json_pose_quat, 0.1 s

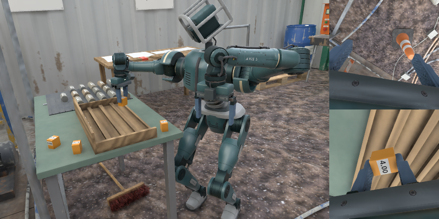R 354 -330 98, 4 -2 -100, 99 13 4, 41. L 478 251 163, 0 0 -100, 0 100 0, 110. Base. Camera 1193 587 507, -74 -57 -37, -59 80 -5
{"right": {"position": [0.354, -0.330, 0.098], "rotation": [0.022, 0.661, 0.750, 0.004], "gripper": 0.041}, "left": {"position": [0.478, 0.251, 0.163], "rotation": [0.000, 0.000, 1.000, 0.001], "gripper": 0.110}, "base": [0.000, 0.000, 0.000]}

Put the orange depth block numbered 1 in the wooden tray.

{"right": {"position": [0.400, -0.301, 0.097], "rotation": [0.033, 0.697, 0.716, 0.009], "gripper": 0.031}, "left": {"position": [0.478, 0.251, 0.164], "rotation": [0.000, 0.000, 1.000, 0.000]}}
